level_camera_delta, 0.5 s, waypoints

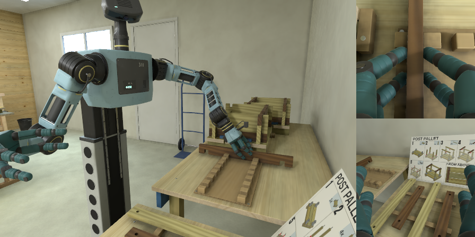R -285 157 431, 100 7 -2, -3 12 -99, 112, tips 19 -66 131, 19 66 131, -19 66 131, -19 -66 131. L 311 362 929, 56 78 -29, -45 -1 -89, 15, tips 19 15 132, 19 -16 131, -19 -16 131, -19 15 132. Base. Camera 399, 0 20 98, 100 1 0

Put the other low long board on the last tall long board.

R500500500500500500500 L500475500501500500485t500471483i500542470m500542471r500458469 B500500500
